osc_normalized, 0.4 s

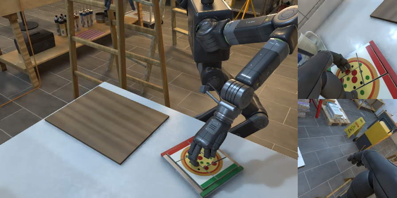R 430 64 321, 0 0 -100, 100 0 0, 96, tips 15 -12 123, 21 106 124, 4 106 125, -13 107 122, -28 104 102. L 129 699 42, 0 -1 -100, -75 -67 1, 52, tips 14 -14 124, 23 -81 126, 6 -81 125, -10 -43 55, -22 -42 51. Base. Camera 287 1264 654, 1 -82 -57, -100 -1 0

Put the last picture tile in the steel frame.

[0.000, -0.002, 0.000, 0.000, 0.000, 0.000, -1.00, 0.000, 0.000, 0.000, 0.000, 0.000, 0.000, 0.000, 0.000, 0.000, 0.000, 0.000, 0.000, 0.000, 0.000, 0.000, -0.006, -0.028, 0.478, 0.000, 0.000, 0.000, -0.58, 0.004, 0.069, 0.000, 0.001, -0.063, -0.007, 0.000, -0.064, 0.000, 0.002, 0.016, 0.048, 0.002, 0.012, 0.039, 0.000, 0.000, 0.000]
